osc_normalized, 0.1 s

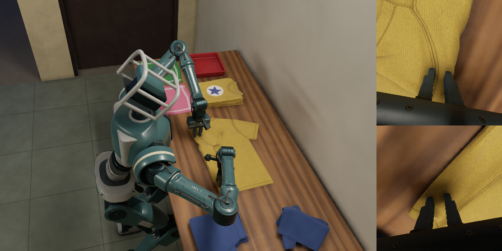R 360 -190 17, 1 0 -100, 51 86 0, 20. L 334 132 16, 1 0 -100, -100 0 -1, 18. Base. Camera -114 -1090 1384, 22 67 -71, 96 -26 5

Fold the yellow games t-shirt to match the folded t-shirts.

[-0.003, 0.000, 0.000, 0.000, 0.000, 0.000, 0.64, -0.006, 0.000, 0.000, 0.000, 0.000, 0.000, 0.67, 0.000, 0.000, 0.000]
